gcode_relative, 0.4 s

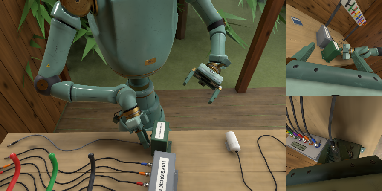R 413 -177 48, 66 7 -75, -66 53 -54, 26. L 395 74 193, 45 -89 -12, -79 -45 41, 110. Base. Camera 792 -361 694, -66 32 -68, 48 88 -5

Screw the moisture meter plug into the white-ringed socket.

T1 G91 G1 X-0.8 Y1.4 Z-1.3 A-19.0 B-21.8 C3.9 S26.1
